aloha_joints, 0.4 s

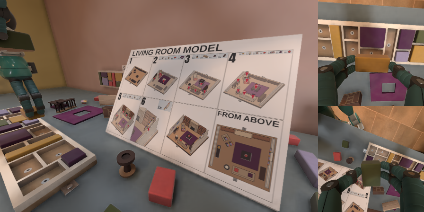R joints 146 13 -97 69 133 -80 5, 385 178 273, 1 -1 -100, 29 96 0, 36, tips 0 -27 145, 12 27 146, -12 26 146. L joints 107 68 -99 77 -73 73 78, 575 327 104, 1 0 -100, 64 77 0, 68, tips 0 45 145, 12 -39 146, -12 -39 146. Torso joints 445. Base. Camera 197 -14 227, 93 -14 -33, -15 -99 0
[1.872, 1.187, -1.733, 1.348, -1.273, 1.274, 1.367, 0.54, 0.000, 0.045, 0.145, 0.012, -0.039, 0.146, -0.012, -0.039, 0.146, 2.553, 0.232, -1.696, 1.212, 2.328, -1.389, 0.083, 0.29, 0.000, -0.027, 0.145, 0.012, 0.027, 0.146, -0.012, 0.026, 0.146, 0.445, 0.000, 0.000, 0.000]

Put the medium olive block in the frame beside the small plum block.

[1.867, 1.184, -1.735, 1.344, -1.272, 1.272, 1.366, 0.42, 0.000, 0.029, 0.143, 0.012, -0.026, 0.144, -0.012, -0.026, 0.144, 2.438, 0.120, -1.832, 1.292, 2.264, -1.131, 0.374, 0.17, 0.000, -0.012, 0.141, 0.012, 0.015, 0.144, -0.012, 0.014, 0.143, 0.446, 0.000, 0.000, 0.000]
